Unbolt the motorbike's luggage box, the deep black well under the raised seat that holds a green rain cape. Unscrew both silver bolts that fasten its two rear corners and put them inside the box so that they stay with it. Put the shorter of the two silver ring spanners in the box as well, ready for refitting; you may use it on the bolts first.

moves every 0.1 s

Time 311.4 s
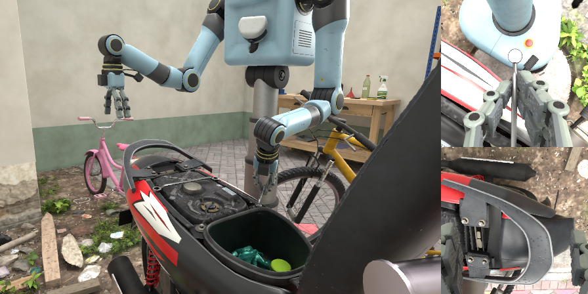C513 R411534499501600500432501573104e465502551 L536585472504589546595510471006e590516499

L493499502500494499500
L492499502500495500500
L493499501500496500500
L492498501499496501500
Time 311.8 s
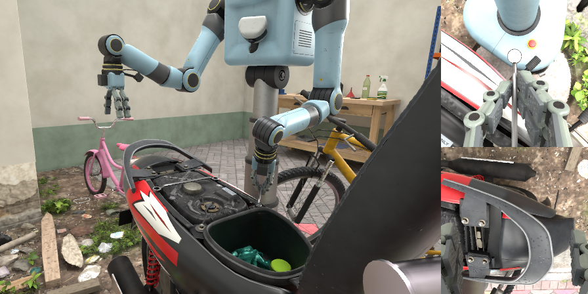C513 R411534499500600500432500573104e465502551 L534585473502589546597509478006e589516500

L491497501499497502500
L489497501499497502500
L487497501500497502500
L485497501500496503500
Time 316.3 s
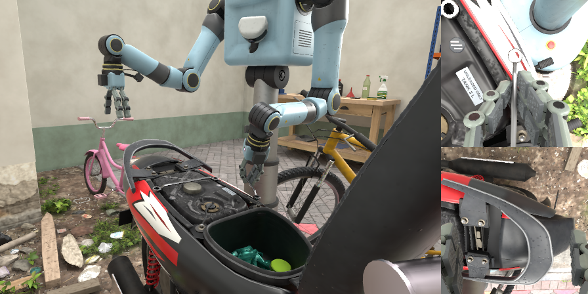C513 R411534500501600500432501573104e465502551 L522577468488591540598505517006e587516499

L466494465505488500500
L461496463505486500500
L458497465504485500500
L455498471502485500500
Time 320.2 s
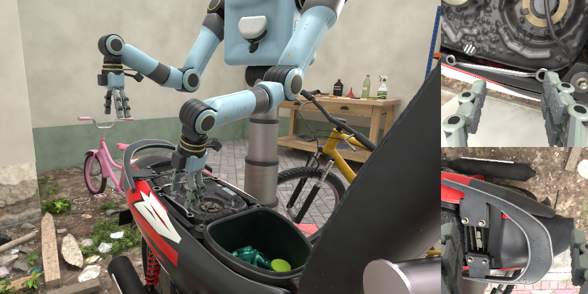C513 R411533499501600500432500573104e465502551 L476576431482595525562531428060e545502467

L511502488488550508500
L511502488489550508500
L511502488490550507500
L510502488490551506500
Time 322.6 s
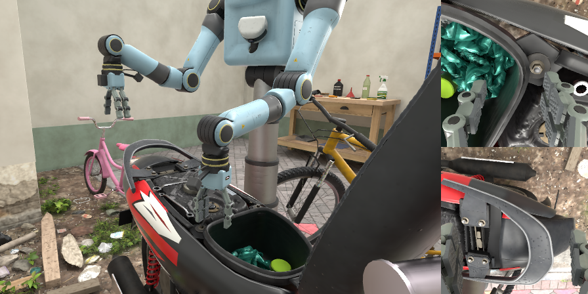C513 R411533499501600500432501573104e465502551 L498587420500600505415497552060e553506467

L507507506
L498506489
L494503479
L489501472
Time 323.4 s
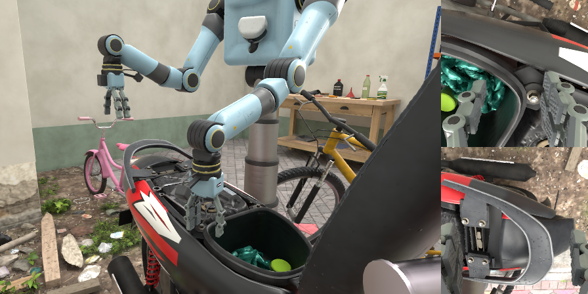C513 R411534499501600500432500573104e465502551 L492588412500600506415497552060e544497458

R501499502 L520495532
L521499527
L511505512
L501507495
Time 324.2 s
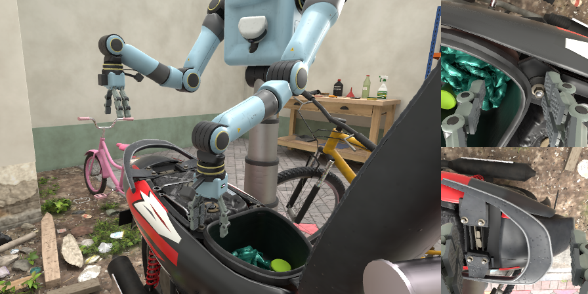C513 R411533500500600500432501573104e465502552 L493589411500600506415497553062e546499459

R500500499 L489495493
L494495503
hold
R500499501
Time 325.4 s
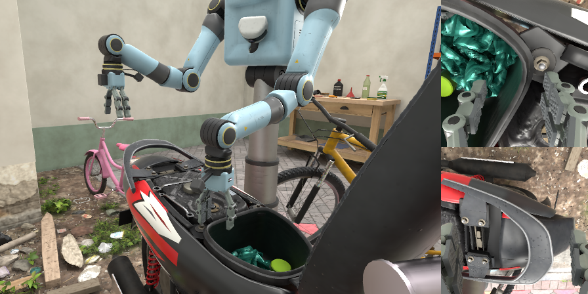C513 R411533499501600500432501573104e465502551 L498589419500600505414497552060e554507469

L494502478
L489501471
L487500472
R500500499 L488496487
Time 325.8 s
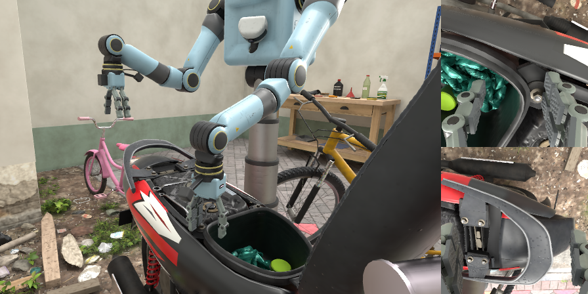C513 R411534499500600500432501573104e465502551 L493589411500600507415497552061e545497457

L495494504
R501499501 L509494522
L522495532
L519500524
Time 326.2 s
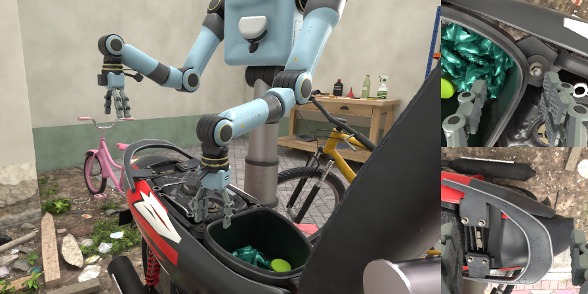C513 R411533500501600500432501573104e465502551 L498586419500600505414497552060e552505467

L508506509
L499507492
L496504481
L491501474
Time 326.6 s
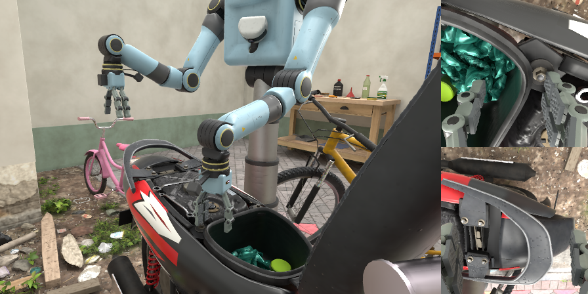C513 R411533500501600500432501573104e465502551 L497589417500600506415497552062e551504465

L488501470
L489498481
R500500499 L491494497
L503493516
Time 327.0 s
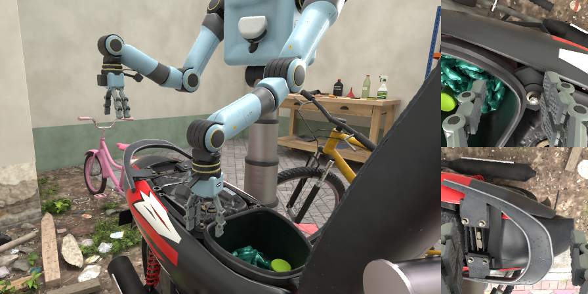C513 R411534499501600500432500573104e465502551 L492587411500600506414497552060e544497457

L518495530
R501499501 L522499529
L513504515
L503507499
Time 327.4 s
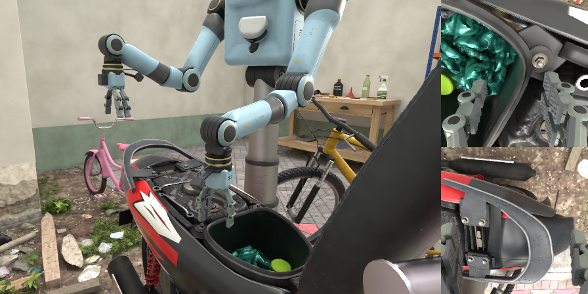C513 R411533499501600500432501573104e465502551 L499588420500600505414497552060e554507469

L497505485
L493501477
L489501470
R500500500 L488499475
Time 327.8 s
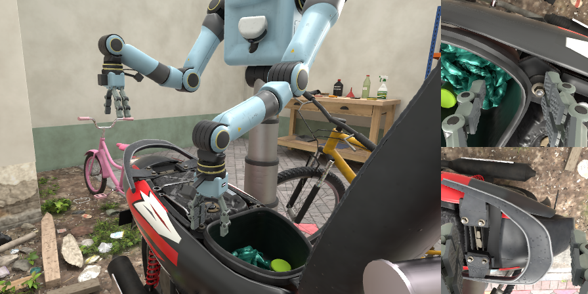C513 R411533500500600500432501573104e465502551 L495589413500600506415497552062e547500460

L489496491
L497494508
L512494525
R501499501 L523496532
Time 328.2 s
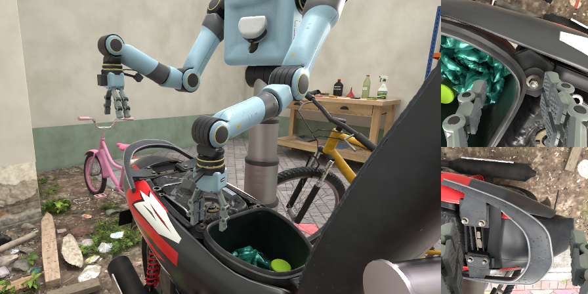C513 R411534499501600500432501573104e465502551 L496586417500600505414497552060e549502463

L517502522
L506507505
L499506489
L495502479
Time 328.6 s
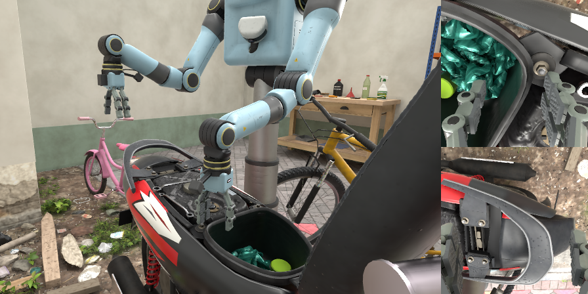C513 R411533499501600500432501573104e465502551 L497588418500600506415497552061e553506467

L490501473
L488501472
R500500499 L489497485
R500500500 L493494500
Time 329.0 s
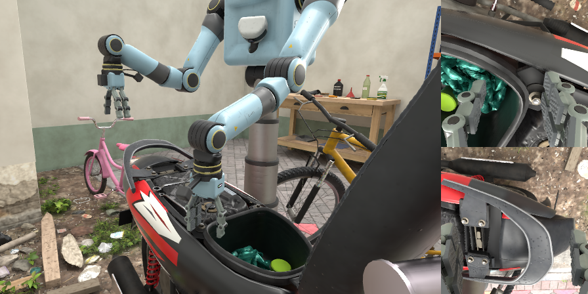C513 R411534499501600500432500573104e465502551 L492588410500600506414497552060e544496457

L506493519
L520495533
R501499501 L521500527
L511506511
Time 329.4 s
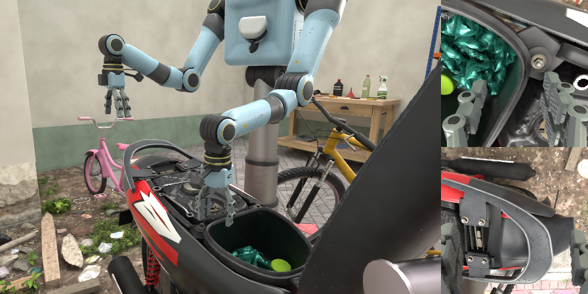C513 R411533500501600500432501573104e465502551 L498586420500600505414497552060e554507469

L501507494
L496504482
L491501475
R500500500 L488501469
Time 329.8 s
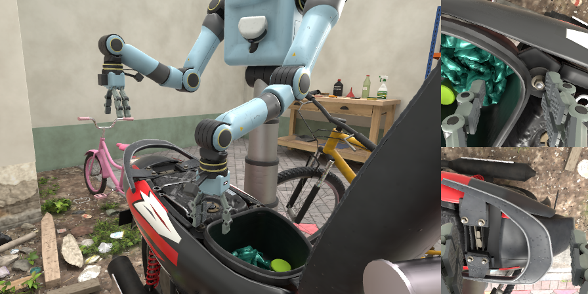C513 R411533500500600500432501573104e465502551 L495588413500600506415497552062e549502462

L488498479
L490495494
L502493514
L517494531
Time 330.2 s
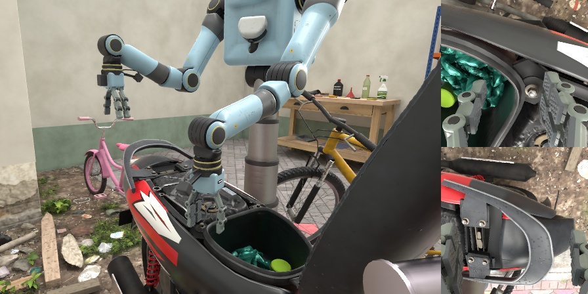C513 R411534499501600500432501573104e465502551 L494586414500600506414497552060e546499460

L523498531
L514504516
R500500499 L503507498
L497505485
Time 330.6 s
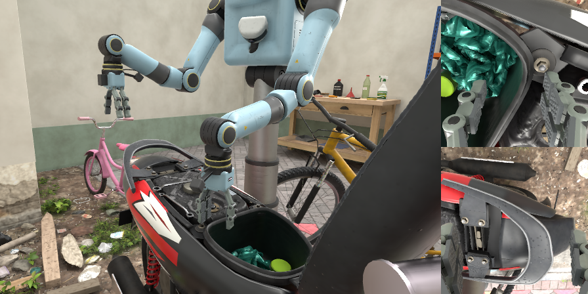C513 R411533499501600500432501573104e465502551 L498588419500600506414497552061e554507468

L493502477
L489501470
L488499475
R500500499 L489496491
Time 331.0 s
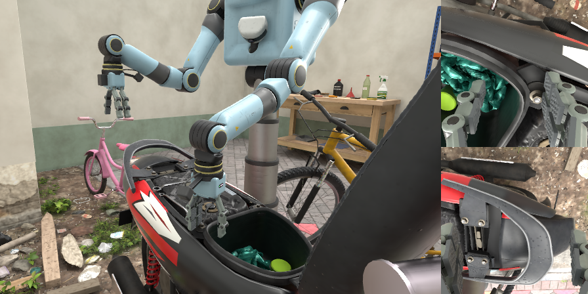C513 R411534499501600500432501573104e465502551 L493588410500600506415497552061e545497457

L498493509
L512494527
R501499501 L522497532
L517502521
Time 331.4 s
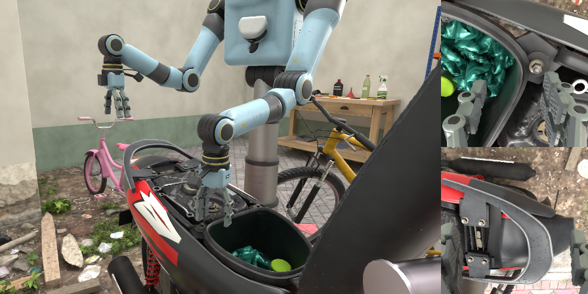C513 R411533500501600500432501573104e465502551 L497586419500600505414497552060e553506468

L506507504
L498506488
R500500500 L495502479
L490501472
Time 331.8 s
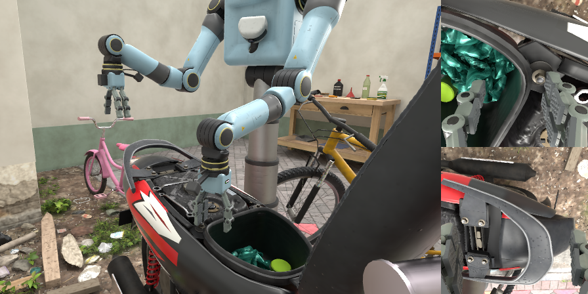C513 R411533500501600500432501573104e465502551 L497588417500600506415497552062e551504465

L488500472
R500500499 L489497486
L491494499
L495495504
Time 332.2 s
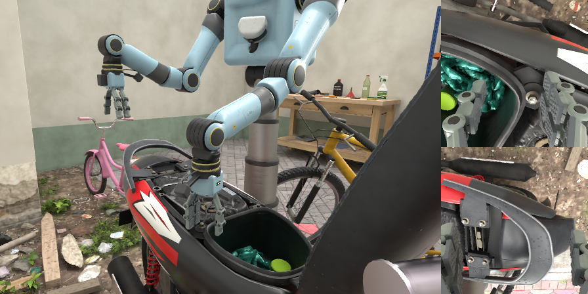C513 R411534499501600500432500573104e465502551 L491587411500600506414497552060e544497458

L499498503
R500500500 L500500501
hold
L503499504
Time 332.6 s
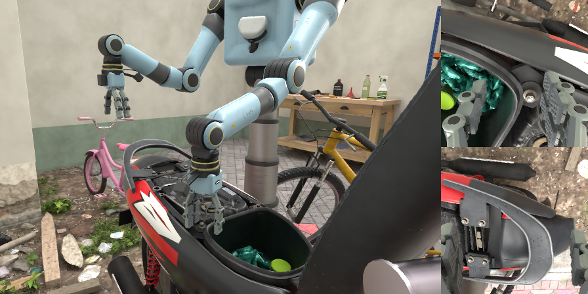C513 R411534499501600500432500573104e465502551 L491587411500600505414498552060e544497458

L513498518
L523497530
R501499501 L520500525
L509506509
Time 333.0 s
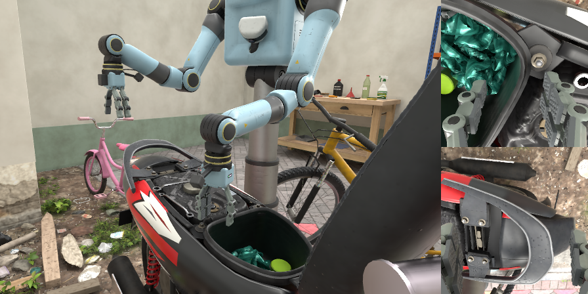C513 R411533499501600500432501573104e465502551 L498586420500600505414497552060e554507469

L499507492
L495503480
L491501474
L488501471
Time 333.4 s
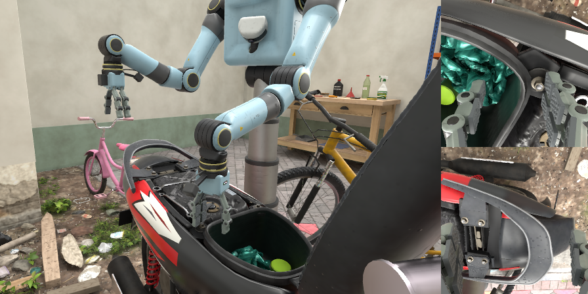C513 R411533500500600500432501573104e465502551 L495588413500600507415497552062e549502462

R500500500 L488498481
L491494496
L503493516
L518494532
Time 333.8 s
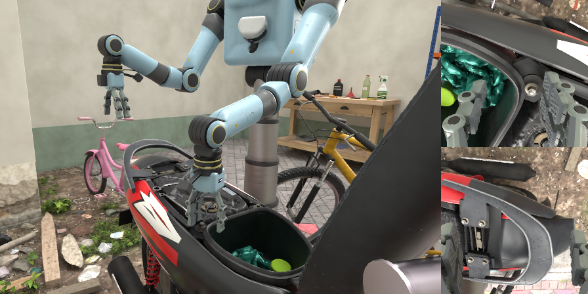C513 R411534499501600500432501573104e465502551 L494586415500600506414497552060e547500461

R501499501 L522499530
L513505514
L502507496
L497504483
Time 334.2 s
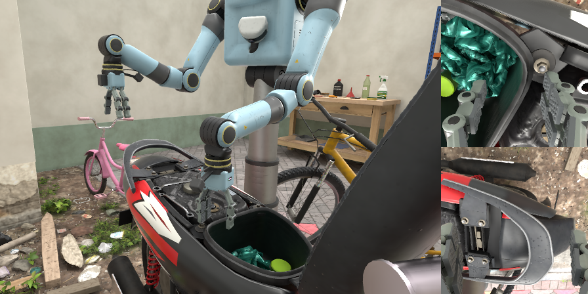C513 R411534499501600500432500573104e465502551 L498587419500600505414497552060e554506468

L492501477
L488501470499500500500
L488499477
R500500500 L489495491
